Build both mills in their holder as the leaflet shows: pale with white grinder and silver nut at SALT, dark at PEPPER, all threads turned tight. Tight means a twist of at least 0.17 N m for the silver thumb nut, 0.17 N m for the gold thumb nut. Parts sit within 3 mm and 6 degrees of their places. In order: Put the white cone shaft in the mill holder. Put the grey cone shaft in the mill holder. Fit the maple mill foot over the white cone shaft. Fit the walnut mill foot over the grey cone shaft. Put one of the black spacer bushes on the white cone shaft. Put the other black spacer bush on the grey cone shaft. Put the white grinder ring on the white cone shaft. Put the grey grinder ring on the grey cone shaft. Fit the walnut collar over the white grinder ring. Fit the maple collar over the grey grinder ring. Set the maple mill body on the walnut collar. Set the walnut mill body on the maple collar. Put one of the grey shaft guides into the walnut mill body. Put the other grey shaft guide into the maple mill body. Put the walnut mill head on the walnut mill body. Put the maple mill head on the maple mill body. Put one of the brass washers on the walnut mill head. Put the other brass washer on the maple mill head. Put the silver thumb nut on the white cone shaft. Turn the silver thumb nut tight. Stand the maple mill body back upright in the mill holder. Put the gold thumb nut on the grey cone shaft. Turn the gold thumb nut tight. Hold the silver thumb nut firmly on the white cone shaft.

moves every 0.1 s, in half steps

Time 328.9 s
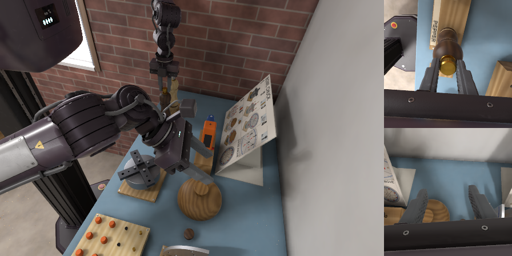C542 R519590320574567496494500400060e404574282 L482619440500600500597500475024e459512500

L498504501500610500500
L497504500501602502500
L496504501503562500500
R497498500 L496500501502520499500
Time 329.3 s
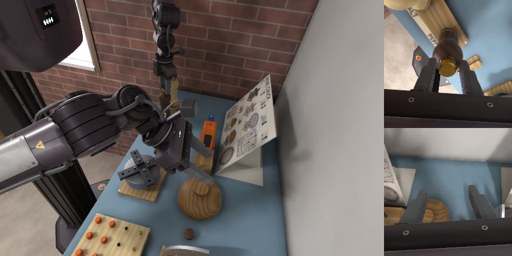C542 R519591320574567496494500400060e404574282 L482620440500600501559500419034e460511499

L497498500
L497498500500500500500
hold
hold
